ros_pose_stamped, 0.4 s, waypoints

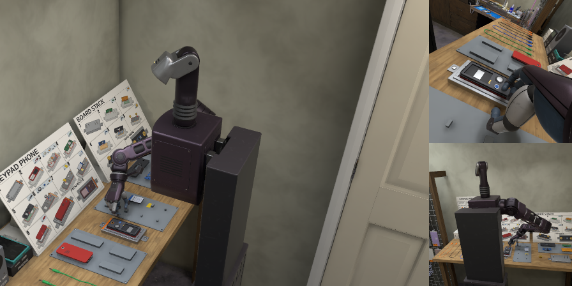R 315 -124 892, -32 2 -95, 5 100 1, 20, tips 13 16 91, 14 62 91, 5 37 62, -8 34 55, -18 33 50. Base. Camera -373 1086 2077, 25 -81 -53, -93 -34 9
pose: {position: {x: 0.3150, y: -0.1244, z: 0.8920}, orientation: {x: -0.023, y: -0.986, z: -0.008, w: 0.164}}
gripper: {position: 0.0203}
thumb: {thumb_x: 0.0134, thumb_y: 0.0165, thumb_z: 0.0910}
index: {index_x: 0.0142, index_y: 0.0623, index_z: 0.0913}
middle: {middle_x: 0.0050, middle_y: 0.0365, middle_z: 0.0617}
ring: {ring_x: -0.0081, ring_y: 0.0343, ring_z: 0.0547}
little: {little_x: -0.0178, little_y: 0.0326, little_z: 0.0498}
base: {forward: 0.0000, left: 0.0000, turn_left: 0.000}

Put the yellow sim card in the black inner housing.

pose: {position: {x: 0.2786, y: -0.2440, z: 0.8797}, orientation: {x: 0.004, y: -0.999, z: -0.001, w: 0.045}}
thumb: {thumb_x: 0.0135, thumb_y: 0.0167, thumb_z: 0.0909}
index: {index_x: 0.0141, index_y: 0.0624, index_z: 0.0912}
middle: {middle_x: 0.0047, middle_y: 0.0366, middle_z: 0.0620}
ring: {ring_x: -0.0081, ring_y: 0.0346, ring_z: 0.0550}
little: {little_x: -0.0174, little_y: 0.0326, little_z: 0.0500}
base: {forward: -0.0001, left: 0.0000, turn_left: 0.000}
